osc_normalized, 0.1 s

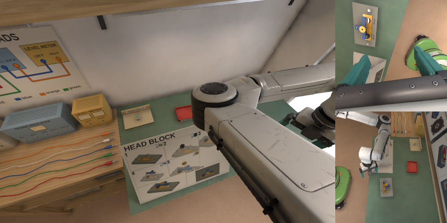R 612 -293 245, 3 -1 -100, -87 -50 -2, 94. Base. Camera 514 178 681, 58 -14 -80, -24 -97 0

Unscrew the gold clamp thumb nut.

[0.000, 0.000, 0.000, 0.000, 0.000, 0.000, -1.00, 0.074, 0.027, 0.035]
